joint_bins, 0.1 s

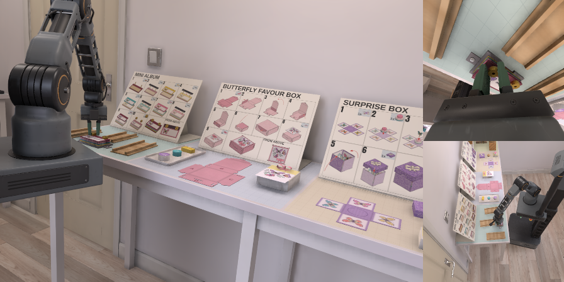R joints -51 37 106 0 37 163, 343 345 40, 0 -1 -100, 93 -37 0, 19. Torso joints 534. Camera -195 -920 356, 66 71 -23, 74 -66 9

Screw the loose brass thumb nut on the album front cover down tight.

128 128 128 128 128 86 91 128
